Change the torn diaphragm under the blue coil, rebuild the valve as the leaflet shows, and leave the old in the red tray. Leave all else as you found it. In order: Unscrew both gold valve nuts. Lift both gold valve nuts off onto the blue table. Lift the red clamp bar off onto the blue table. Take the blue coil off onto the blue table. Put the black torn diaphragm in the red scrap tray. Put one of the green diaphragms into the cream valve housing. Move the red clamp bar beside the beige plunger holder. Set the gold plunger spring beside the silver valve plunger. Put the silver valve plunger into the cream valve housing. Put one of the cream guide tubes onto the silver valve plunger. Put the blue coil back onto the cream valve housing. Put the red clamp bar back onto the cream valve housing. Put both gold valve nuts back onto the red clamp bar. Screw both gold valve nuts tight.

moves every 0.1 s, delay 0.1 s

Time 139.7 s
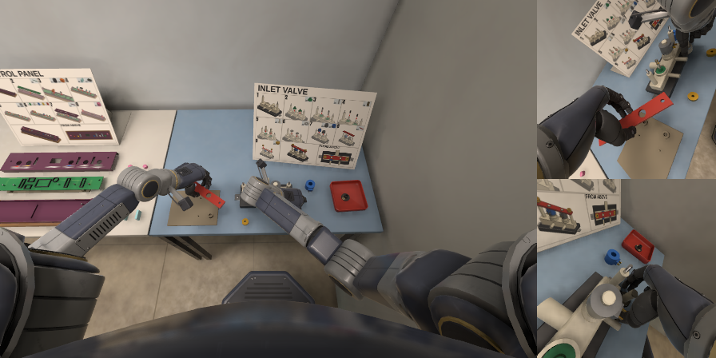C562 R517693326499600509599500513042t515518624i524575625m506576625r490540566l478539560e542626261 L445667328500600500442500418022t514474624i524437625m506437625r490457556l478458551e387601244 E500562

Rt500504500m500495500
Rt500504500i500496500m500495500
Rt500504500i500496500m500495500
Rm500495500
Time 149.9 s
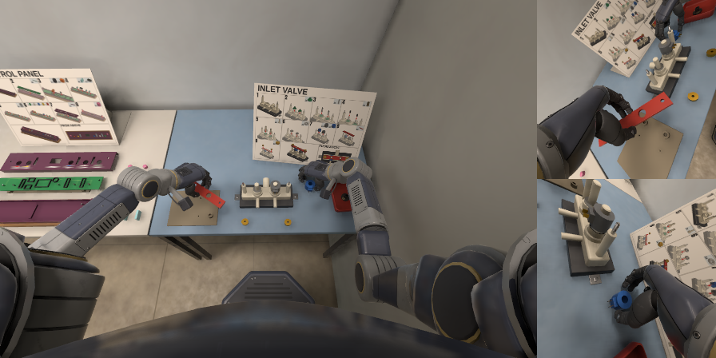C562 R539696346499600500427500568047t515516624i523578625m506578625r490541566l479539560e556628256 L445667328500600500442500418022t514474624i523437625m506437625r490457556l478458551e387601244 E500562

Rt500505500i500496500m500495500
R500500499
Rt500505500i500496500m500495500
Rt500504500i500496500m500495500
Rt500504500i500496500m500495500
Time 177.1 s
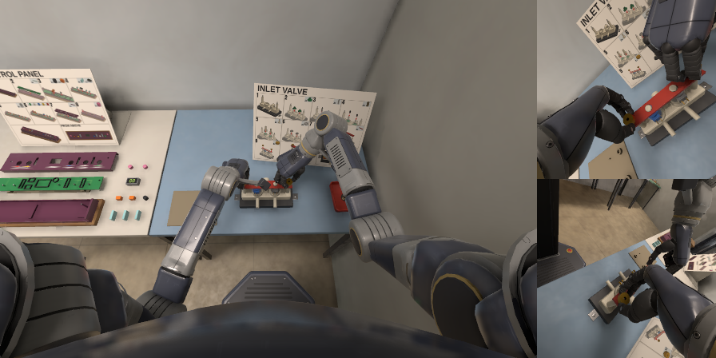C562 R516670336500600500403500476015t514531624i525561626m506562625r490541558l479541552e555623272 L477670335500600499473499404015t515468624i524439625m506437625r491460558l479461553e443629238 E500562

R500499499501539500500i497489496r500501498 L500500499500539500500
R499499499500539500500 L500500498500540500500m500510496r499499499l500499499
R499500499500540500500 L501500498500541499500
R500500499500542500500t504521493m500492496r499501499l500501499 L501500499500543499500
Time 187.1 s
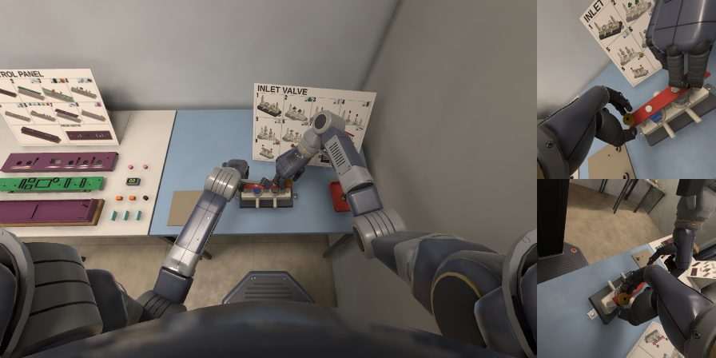C562 R516671336500600501419501442031t514524624i524570626m506570626r490540566l479539560e556618282 L478671336500600500509500400031t515476624i524430626m507430625r490460566l479461560e444629240 E500562

R500499499500450500500t501501500i500498500m500498500 L500500499500449500500i500502500
R499499499500447500500t501505500i500494500m500494500 L500500499500446501500t500496500i500506500m500504500
R499499499500446500500 L500499499499445501500e552491528
R500499499500460500500t500505500i499494500m500494500 L500499498499459500500t500496500i500506500m500504500
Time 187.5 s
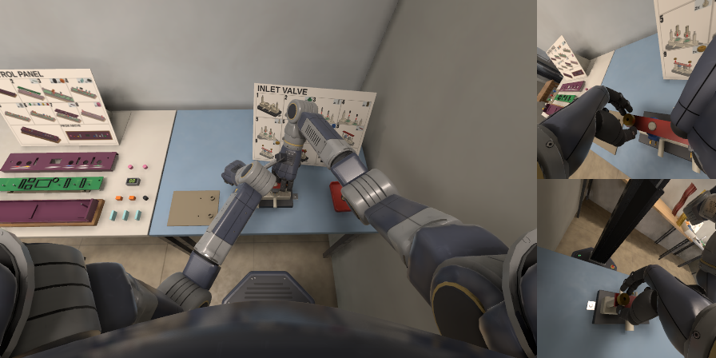C562 R516671335500600501484501401023t515527624i524565626m506565626r490540566l479539560e548606296 L477670336500600501577500436024t515473624i524435626m507433625r490460566l479461560e460627249 E500562

R501499499500482500500t500504500i499494500m500494500 L501499497499481500500t500496500i500506500m500504500
R500499498t500504500i500494500m500497500 Lt500496500i500506499m500504500
Rt500503499i500497499m500497499 Li499501499m500504500
Rt501512497i499495498m500494497r500501498l500501498 Lt500497499i499505498m500501499
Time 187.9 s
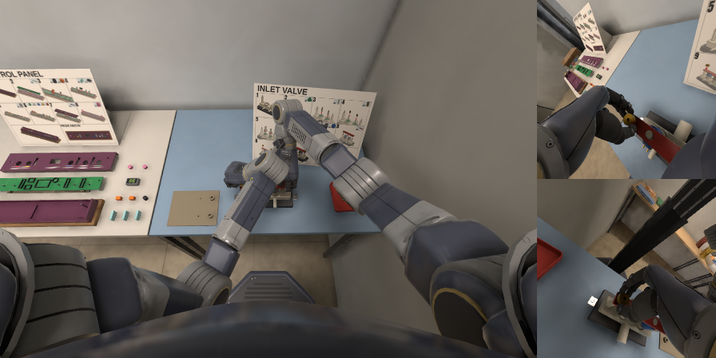C562 R516670335500600500500500400019t516528625i524562626m506563626r490540566l479539560e546604297 L477670336500600500587500450019t515471625i525437626m507436625r490460566l479461560e465626251 E500562

R500500499500515500500t501516495i498494497m499493496r500500497l501500497 L500501498499514500500t501489497i498509498m499504498r500500498l500499498
R500499499500537500500 L500501498500537500500t501482494i498513496m499507496r500500497l501500497
R499499498500551500500t501515496i499492498m499491497r500500497l501500497 L500500498500551500500t501485495i498511497m500506498
R499499498500554500500m500491497r500500497 L500500498500555500500t501484495m500506498r500500497l501499497
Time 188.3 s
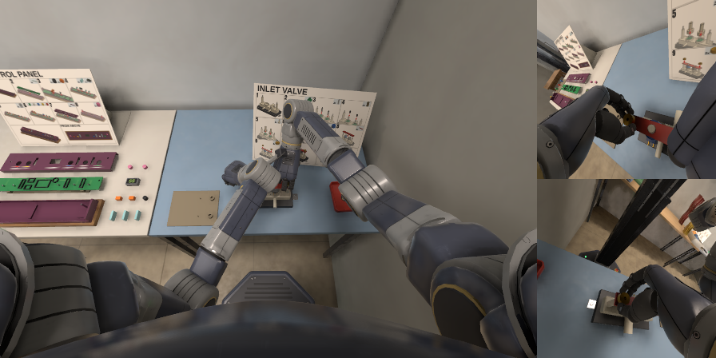C562 R516671335500600500455500411016t515530624i524562625m506562625r490540563l479539557e552610291 L477671335500600499555500417015t516469624i525439626m506438624r490460563l479461557e453629245 E500562

R499499498500551500500t502516495i499491497l500500498 L500499498501552499500t501482494i497511496m500507497r500500497l501500497
R500499499500546500500t503519494i498491497m500492497r500500497l500500498 L500499498501547499500i497512496m500508497
R500499499500543500500t503522493i498490497m500490496l500500498 L500500499500543499500r500500497l500500498
R500499499500541500500r500501497l500501498 L499500499500541499500t500482494l500500498
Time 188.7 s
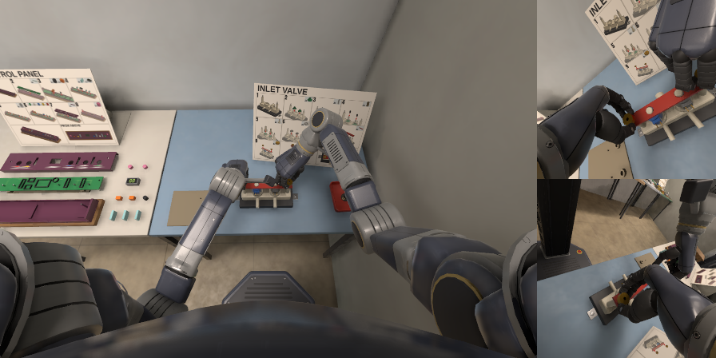C562 R516671336500600500405500470015t514530624i524560626m506561625r491540559l479539554e556621275 L478671335500600499479499402015t516469624i524439626m506438624r490460560l479461554e443629238 E500562

R500499498500539500500t504522492i498490496l500501498 L499499499501540499500
R500499498500539500500 L500500499501539500500r500499497l500499498
R499500498500540500500r499501498 L500500499500540500500
R499499498500541500500l500501499 L500500499500542499500
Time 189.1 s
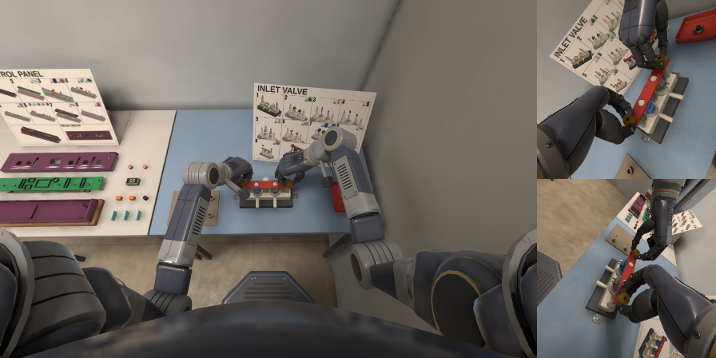C562 R516671336500600499405500530015t514531624i525560625m506561626r490541557l479540552e554627258 L477671335500600499427499432015t515469624i524439626m506438624r491459557l479460552e448629243 E500562

R499499498500544499500 L500500499500545499500
R499500498500547499500 L500499499501548500500i498511496r499499499l500499499
R499499498501547500500t505521493m500489495r500502499 L501499499501548500500
R499499498501544500500 L501499500500545500500
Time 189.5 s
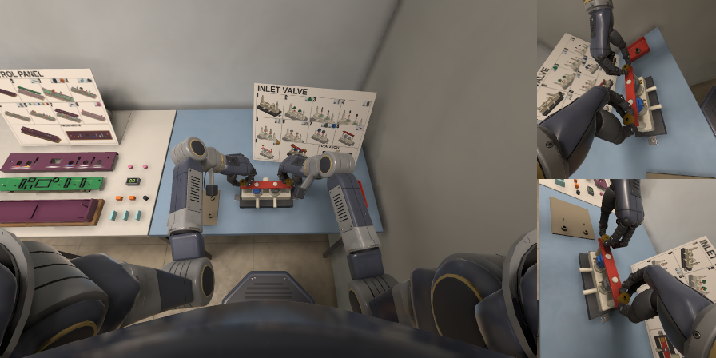C562 R517671336500600499440500580015t515531624i525561625m506561626r490542556l478541551e551629242 L477671335501600500401501487015t515469624i524440625m506438624r490458556l478459551e458626260 E500562

R499500498500541499500 L501499500500542500500
R498500498499540499500 L501499499500541500500
R498500498500540500500 L501499499500541501500
R498500498500540500500 L501499499501541501500
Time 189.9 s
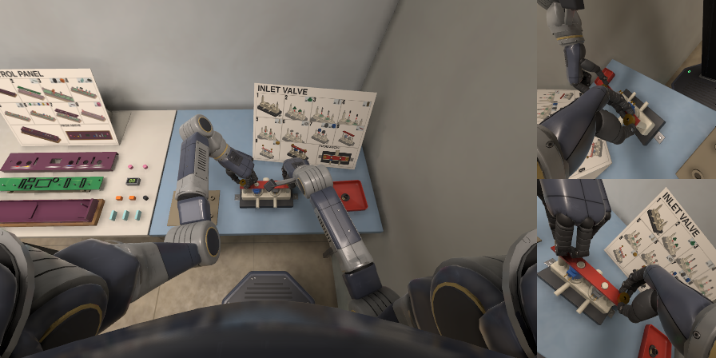C562 R517671335499600499505501600015t515531624i525561625m506561626r490543556l478541551e552629239 L477671335501600500416501554015t516469624i525440625m506439624r490458556l478459551e459620277 E500562

R498499499500544499500 L501499499501545500500
R498499499500548499500 L502499499500549500500
R499499499500551499500 L502499499500551501500
R499499499499552499500t504518494i497490497m499491496 L501500499501552501500t499483494i498509497m500505498r500499500
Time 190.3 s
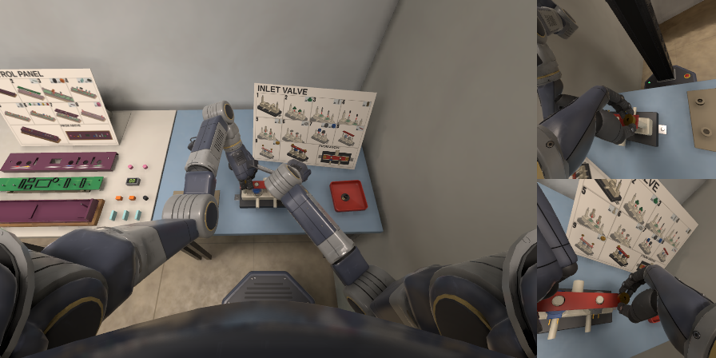C562 R517671335499600500564501577015t515531624i525561625m506561625r490543556l478541551e549628253 L477671335501600499465501594015t516470624i525440625m506439624r490458556l478459551e459612289 E500562

R499499499499535499500t502508498i499496499m500496499 L501499498501536501500t499493498i499504499m500502499
R499499499500511499500t500499500i500501500m500501500 L501499498500512501500t500501500i500499500m500499500r500501500
R499499499500483499500t500498500i501502500m501502500 L501499498500484501500t500502500i500498500m500498500r500501500
R499499499499459499500t500497500i500503500m500503500 L501500498500460501500t500503500i500497500m500497500e499510489
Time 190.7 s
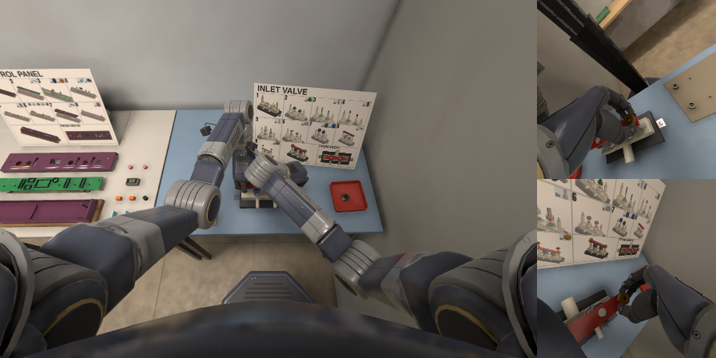C562 R516671335499600500578500563019t515529624i525562625m506563626r490543556l478541551e547627258 L477670335501600499484501599019t516472624i525438626m506437624r490459556l478459551e459610291 E500562

R499499499499449500500t500497500i500504500m500503500 L501500498500450500500t500503500i500497500m500496500
R500500498500449500500t500494500i500506500m500507500r500498504l500500502 L500500499500449501500t500505500i499493500m500495501r500500503l500501501
R500500498501452500500t500496500i499505500l500499503 L499500499500452501500m500496501r500501503l500502505
R500500499501456500500t500498500m500504499r500498507l501498506 L499500499500457500500t499502500m500497501r500501507l500501504
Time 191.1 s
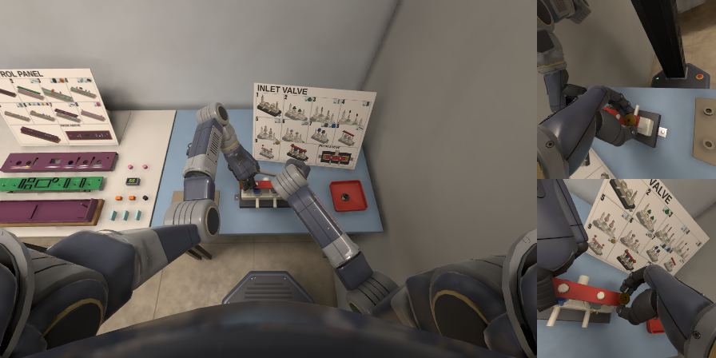C562 R516670335499600499506501600031t515523624i524569625m506570626r490541559l478541553e552629242 L477670336501600499416501555030t516477624i524431626m506432625r490459559l478460553e459618281 E500562

R500500500501458500500l501498505 L500500499500460500500t499500500l501501506
R500500500501459500500r500500503l500500503 L500500499500460500500r500500504
R500500499500460500500r500500502l500500502 L500500499500460500500m500499500r500500502l501501504
R500499499500458500500r500500502l500500502 L500500499500459501500r500500502l500500502
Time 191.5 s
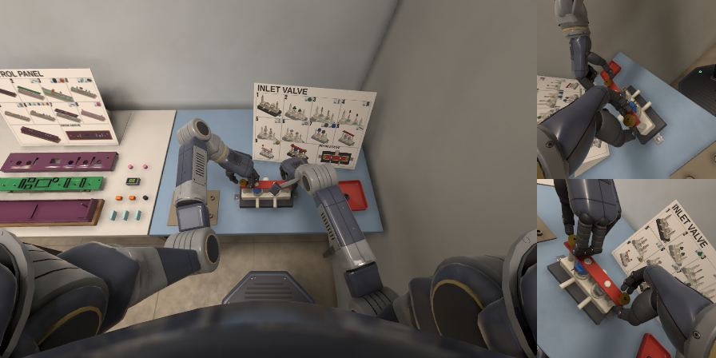C562 R516670336500600499455501589031t515524624i524569625m506570625r490541563l478540558e551629240 L477670336501600500400501504031t515477624i524430626m506431625r490460564l479461558e458624266 E500562

R500500499500454500500r500500502 L500500499500455501500r500500502
R500500499500452500500r500500502 L500499499501452500500l500500501
R500499499500454501500 L500500498500454500500
R500499499500456501500 L500500498500457500500
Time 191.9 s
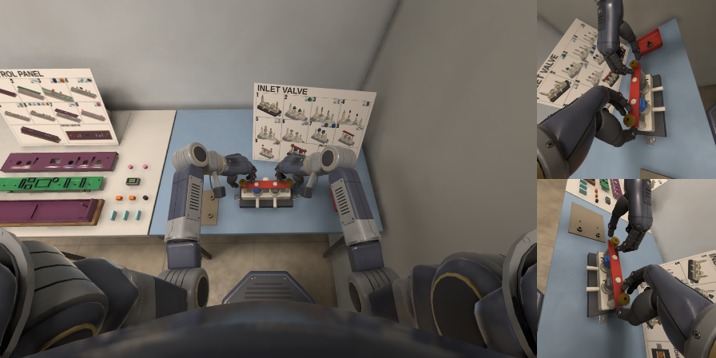C562 R516670336500600500408500540031t515524624i524569625m506570625r490541566l478539559e553628253 L477670336500600499420499440031t515477624i524430626m506430625r490460566l479461560e451629247 E500562

R500500499500457500500 L500500499500459500500
R500500499500459500500e510486542 L501500499500460500500
R500499499500461500500 L501500499500461500500
R501499499500461499500 L501499499501460500500
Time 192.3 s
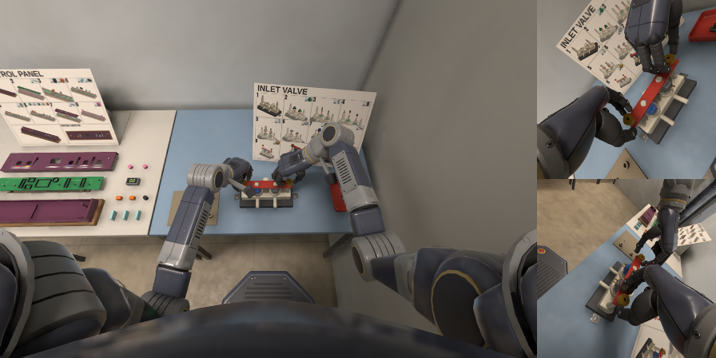C562 R516671336500600501402500479031t515524624i524569625m506570625r490541566l478539559e557623271 L477671335500600499469499405031t515477624i524430626m506430625r490460566l479461560e443629238 E500562

R500500499500459499500 L501499499501459500500
R500500499500458500500 L500499499500457500500
R500499499500453500500 L500500500500452500500
R500499499500448500500t500504500i500496500m500497500 L500500500500447500500t500496500i500506500m500505500e536499523
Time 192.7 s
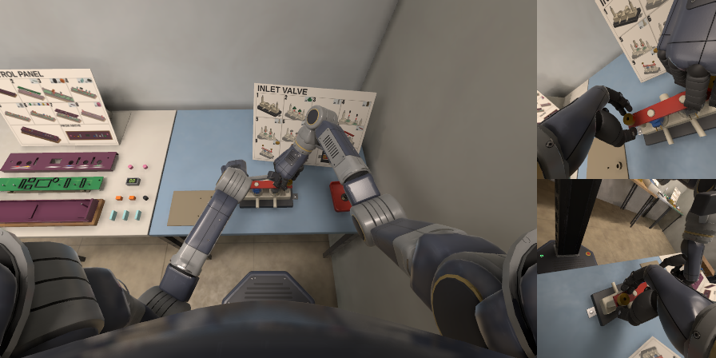C562 R516671336500600501436501423031t515524624i524569625m506570625r490541566l478539559e555613288 L477671336500600500534500406031t515477624i524430626m506430625r490460566l479461560e447629242 E500562

R500499499500446500500t500505500i500495500m500496500 L500499499499445500500t500495500
R500499499500450500500t500505500i500495500m500496500 L501499497499449500500i500507500m500505500
R500499499500469500500t500504500i500495500m500496500 L500499498499468501500t500496500i500507500m500505500
R500499499500489500500t500499500i500495500m500496500 L500500498499488501500t500496500i500504500m500505500
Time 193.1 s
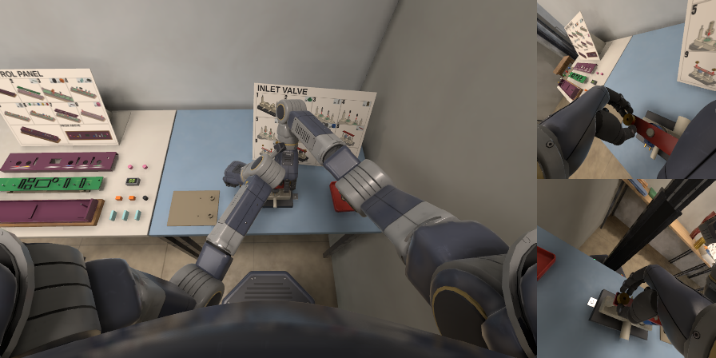C562 R516671335500600500499500400021t515528624i524564626m506566625r490541566l478539559e547604297 L477670335500600500585500448020t515472624i524437626m506436626r490460566l479461560e463626251 E500562

Rt500499500i500494500m500496500 Lt500496500i499501499m500501499
Ri500499500m500496501 Lt500496499i499505498m500502498
R500499499500504500500m500496500 L500500498499504500500t501488496i498510497m500506497r500500498l500499498
R500499499500524500500m500498500 L500500499500523500500t501483494i498514496m500509496r500500497l501500497
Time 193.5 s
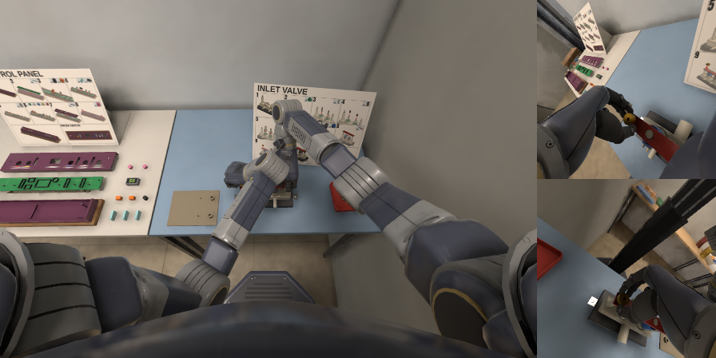C562 R516670336500600500498500400020t515527625i524562626m506562626r490541566l478539559e547604298 L477670335500600500585500448018t515470624i524437626m506437625r490460565l479461559e463626252 E500562

R500500499500544500500t500509498i499493498m500497498r500500499 L500500499500544499500t501482494i497514496m500509497
R500500499501553500500t501516496i498489497m500493497r500500497l501500497 L500499498500553499500t502481494r500500497l501499497
R500499499501554500500t502522493i498486496m499490495 L500499498500554500500r500500497l501500498
R500499499500550500500t502518495i498489497m499492497r500500497 L500500498501550500500i498514495l500500498
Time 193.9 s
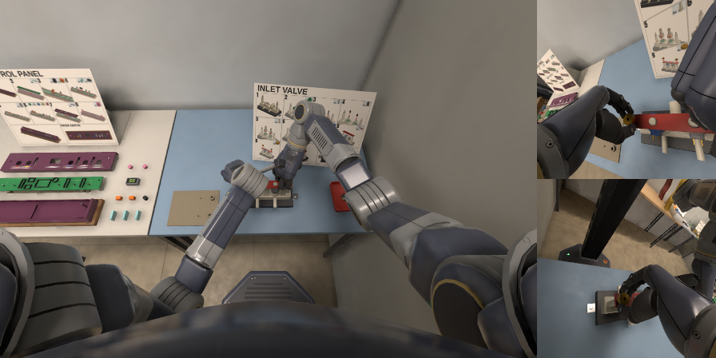C562 R516671336500600501432501427016t514530624i524561626m506561625r490541564l479539557e555614286 L477670335500600499529499404016t516469624i524438626m506438625r490460562l479460556e447629242 E500562

R500499499500544500500t503519494i498488496m499492496r500500497l501500498 L500500498501545499500t501482494r500500497l500500498
R500499499500541500500t503517494i497489496l500500498 L500500498500542499500
R500499499500540500500t503515495i497490496m500494497r500500497l500500498 L500500499500540499500r500499497l500499498
R500499499500539500500t503514496i497491497m501495498r500500497l500500498 L500500499500539500500
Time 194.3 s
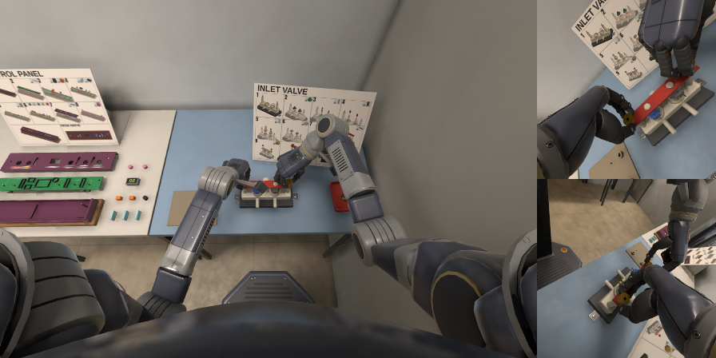C562 R516671336500600500401500483015t514530624i524560626m505560625r490540561l479539555e556624270 L477671335500600500466499406015t515469624i525439626m506438625r490460559l479460553e443629238 E500562

R500499499501540500500l500501498 L500500499500540500500
R500499499501541500500r500501497l500501498 L500500499500542499500i497512496r500499498l500499498
R500499499500542500500t503516495i498489496l500501498 L501499499501543499500
R500500498500545500500t503518494i498488496m499493497 L501499499501545500500
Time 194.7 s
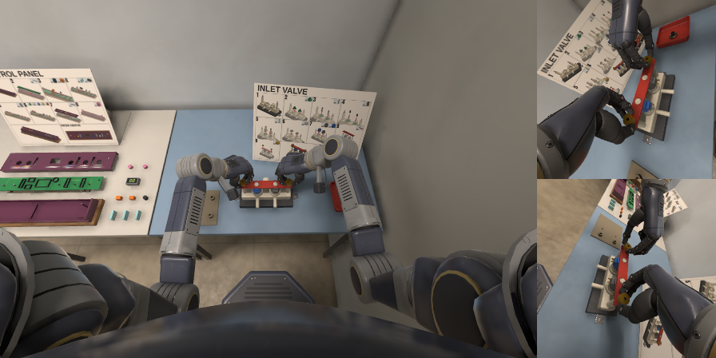C562 R516671336500600500414500552016t515530624i524561626m507561625r490541557l478541552e553628252 L477671336500600500413500451015t515469624i525440626m506438625r490458556l478459551e452629248 E500562

R500500498500548500500t503520493i498487495m499492496r499501499l500501499 L501500499500548500500r499498499
R500499498500546500500 L501499499500547500500
R500499498500542500500r500501499 L500499499500544500500
R500500498500540500500m500492497r500501499 L500499499500541500500t502480493
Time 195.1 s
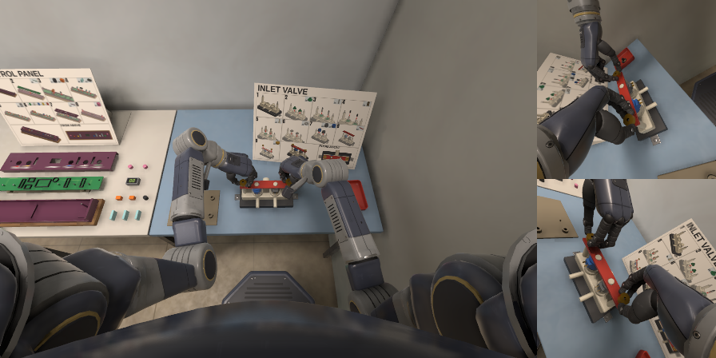C562 R516671336500600499459500591015t514531624i525560626m506561625r490542556l478541551e552629239 L478671335501600500400501510015t515470624i525440626m506439625r490457556l478459551e458624267 E500562

R499500498500540499500 L501499499500541500500
R499499498499541499500 L501499499500541501500
R500499498499543500500 L501499498501542501500
R500500499500546500500 L501499498501546500500
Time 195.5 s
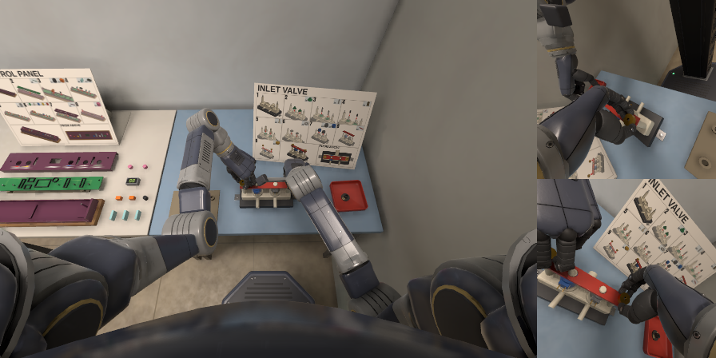C562 R516671335499600499528501596015t514531624i525560626m506561625r490543556l478541551e552629242 L477671335501600500431501572015t516470624i525440626m506440625r490457556l478459551e457618281 E500562

R500500499500549499500t505519494 L501499498500549500500
R500499498499553499500 L501500498500552501500
R500499498499548500500t503513497i498492498m500495498 L501499499500547501500t500487496i498507497m500504498
R499499498499527500500t500503499i499498499m500499499 L501499499500527500500t500497499i499502499m500501499
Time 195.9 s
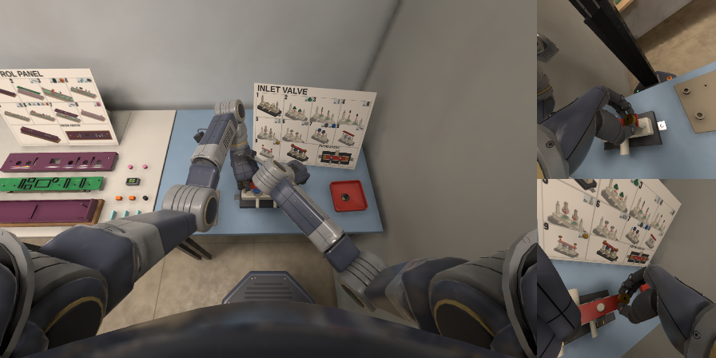C562 R516671335499600501580500559015t515530624i525560625m506561625r490543556l478541551e546627259 L477671335501600499489501599015t517470624i525439626m506439625r490457556l478459551e459610291 E500562

R499499498499501499500t499499500i500501500m500501500 L501499498501501500500t500501500i500499500m500499500
R500499498499473499500t500498500i500502500m500502500 L501499498501473501500t499503500i500499500m500498500
R500499498499454500500t500497500i500503500m500503500 L500499498500454501500t499503500i500497500m500496500e498512485
R500500498500449500500t500495500i500507500m500506500r500500501l500500501 L500500498500449500500t500505500i500494500m500494500r500501501l500500501
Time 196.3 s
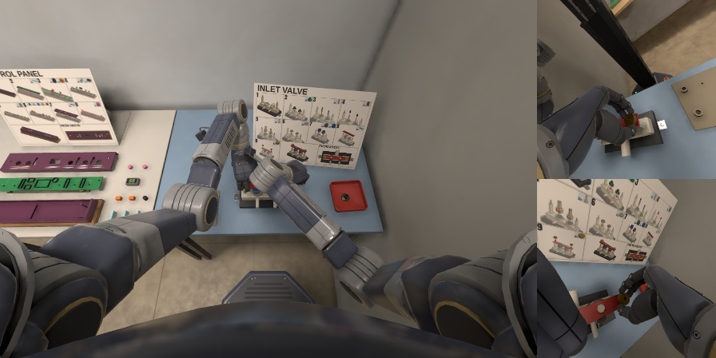C562 R516671335500600499550501586021t514527624i525563626m506564625r490543556l478541551e550628252 L478670335501600499450501587022t516474624i525436626m506436625r490457556l478459551e458613288 E500562

R499500498500450500500t501494500i499508499m500507500r500500503 L500500498500450500500t499506500i499492499m500494500r500502504l500501503
R500500499500454500500t501497500m500505500r500499504l501498505 L499500499500454500500t499504500i499495499
R500500500500457501500i499502500r500498507l500499503 L499500500500458500500t499500501i499498500m500497501r500502506l501502506
R500501499500459501500m501500500r500499504l501497504 L500500500500460500500t499498500r500500504l500500504
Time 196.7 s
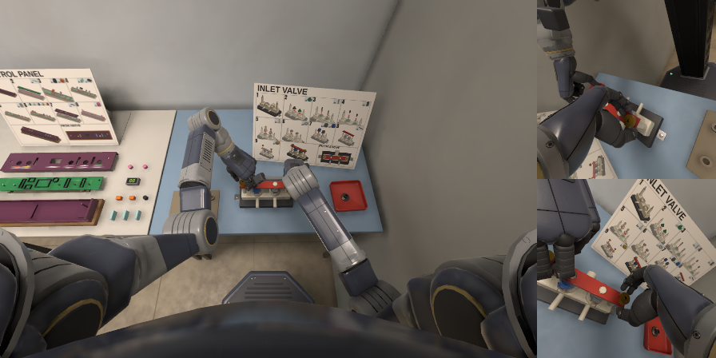C562 R516671336500600499492501600032t514523624i524570625m506570625r490541560l478540555e552629240 L478671336501600500410501543032t516478624i524430625m506431625r490459560l478460554e458621276 E500562

R501500499501460501500r500501503l501498503 L500500499500460500500r500500503l500500503
R501500499501460500500r500500502 L500500498500460500500r500500502l500500502
R500499500501457500500r500499503 L500500498500458501500r500500502
R500499499500453500500l500501501 L500500499500454501500r500500502
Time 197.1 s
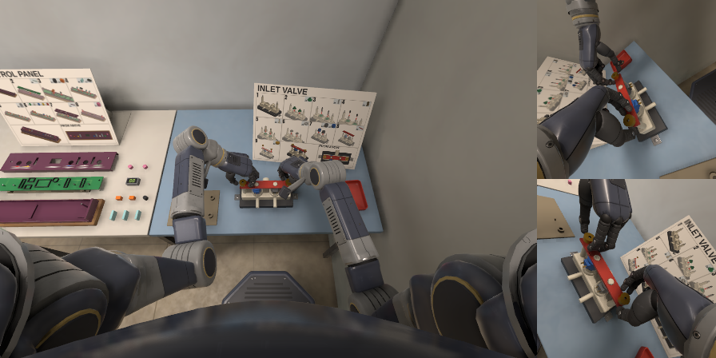C562 R516671336501600500436500576031t515523624i524569626m507570625r490541564l479538558e551629243 L477671336500600500402500482031t515476624i524430626m506430626r490459564l478460558e456627259 E500562

R500500499500452500500 L500500499500453500500r500500502l501500501
R500500499500453501500r500500501l500501501 L500500499500454500500
R500499499499455500500l500500501e511490545 L500500499500456500500
R501499499499458500500l500500501 L500500499501458500500
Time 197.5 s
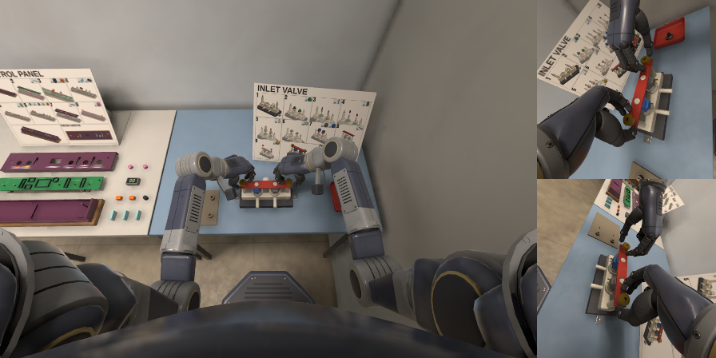C562 R516671336500600500400500509031t515523624i524569626m507570625r490540566l479539559e555627260 L477671336500600499443499418031t515476624i524430626m506430626r490459566l479460559e447629242 E500562

R501500499500460500500 L501499499501460500500
R500500499500460500500 L501499498500461500500
R500499499500460500500 L501500498500460500500
R500499499500459500500 L501500499500458500500
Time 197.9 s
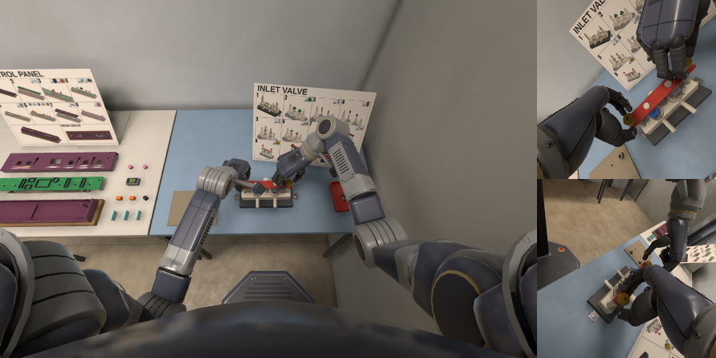C562 R516671336500600501410500457031t515523624i524569626m507570625r490540566l479539559e557620277 L477671335500600500491500400031t515476624i524430626m506430626r490459566l479460559e442629238 E500562

R500499499500455500500 L500499500500454500500
R500499499500450499500 L500500500500449500500
R500499499500447500500t500504500i500494500m500495500 L500500499500446500500t500496500i500506500m500506500e539497527
R500499499500446500500 L500499499499445501500
